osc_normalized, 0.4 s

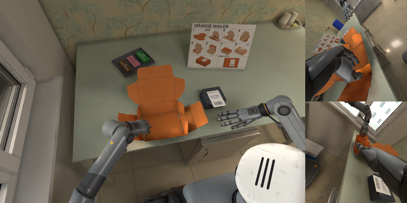R 363 -281 1121, 2 15 -99, 23 96 15, 26, tips 58 103 74, 33 138 102, 6 153 101, -22 144 97. L 437 203 1092, 18 -7 -98, -17 98 -10, 27, tips 17 -25 123, 25 -68 125, 6 -69 124, -15 -69 121. Base. Camera 78 243 1938, 53 -14 -84, -23 -97 2

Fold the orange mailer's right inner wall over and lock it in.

[0.000, 0.000, 0.000, 0.000, 0.000, 0.000, 0.44, 0.000, 0.000, 0.000, 0.000, 0.000, 0.000, 0.000, 0.000, 0.000, 0.000, 0.000, 0.000, 0.044, -0.013, -0.147, 0.000, 0.000, 0.000, 0.70, 0.000, -0.020, 0.000, -0.003, 0.031, 0.002, 0.000, 0.033, 0.000, 0.002, 0.038, 0.000, 0.000, 0.000, 0.000]
